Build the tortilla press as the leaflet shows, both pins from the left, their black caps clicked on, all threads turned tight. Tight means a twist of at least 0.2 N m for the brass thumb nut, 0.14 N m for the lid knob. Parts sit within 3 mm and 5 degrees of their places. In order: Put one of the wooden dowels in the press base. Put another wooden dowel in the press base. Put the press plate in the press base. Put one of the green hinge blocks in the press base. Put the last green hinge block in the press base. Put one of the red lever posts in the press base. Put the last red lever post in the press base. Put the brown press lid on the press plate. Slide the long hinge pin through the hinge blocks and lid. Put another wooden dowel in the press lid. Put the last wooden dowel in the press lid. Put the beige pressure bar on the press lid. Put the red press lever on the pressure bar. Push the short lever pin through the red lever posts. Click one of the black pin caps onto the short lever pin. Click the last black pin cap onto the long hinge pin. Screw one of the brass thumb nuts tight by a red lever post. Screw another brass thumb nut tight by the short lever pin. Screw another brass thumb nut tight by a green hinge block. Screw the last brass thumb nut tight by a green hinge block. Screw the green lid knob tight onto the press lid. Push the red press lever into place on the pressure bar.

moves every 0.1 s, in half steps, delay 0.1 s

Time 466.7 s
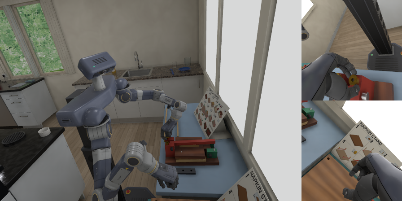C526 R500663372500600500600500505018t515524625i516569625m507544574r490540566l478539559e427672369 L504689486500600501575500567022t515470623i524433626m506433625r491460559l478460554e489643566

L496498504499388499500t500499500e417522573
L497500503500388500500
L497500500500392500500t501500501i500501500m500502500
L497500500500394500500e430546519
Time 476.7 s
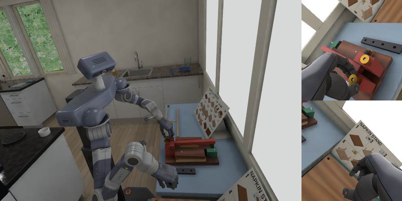C526 R500663372500600500600500505018t515524625i516569625m507544574r490540566l478539559e427672369 L503689486500600501423499564018t517468624i524434625m507434624r490460563l479461556e464663574

L502500504500600500500t497493498i499506499l501499498e521434536
L499498501497600500500t497493498i499508498r500499497l500500498
L496498499497602500500l500500498
L496498499497604500500i499510498m500501500r500499497l500500498
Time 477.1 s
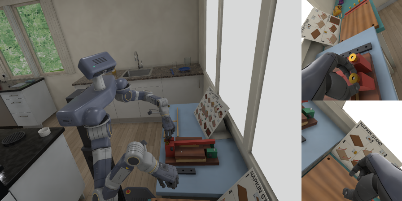C526 R500663372500600500600500505018t515524625i516569625m507544574r490540566l478539559e427672369 L505689487500600502486498599017t517466623i524431625m506437624r490459559l479460554e469650581

L491496497499610501500l500499498
L489496500500614503500t500495499i499509498m501497501r500499498
L490496502499616501500i499510497m501500500l500499499e586472427
L493498502499616501500t500495499i499506499m501501500e583466419
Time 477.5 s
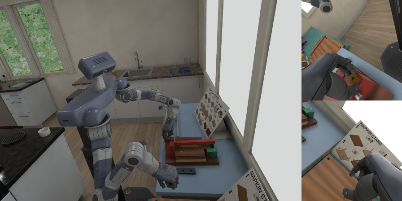C526 R500663372500600500600500505018t515524625i516569625m507544574r490540566l478539559e427672369 L505689486501600501561499579018t516467624i524433626m505436624r490458557l478459552e483645572

L496498502499614501500t499498499i500499500m500502499
L500498500500598503500t499500499i500496501m499501499r500501501l500501501e559472418
L499498499500556500500i500495501
L499498499500518500500i500498501
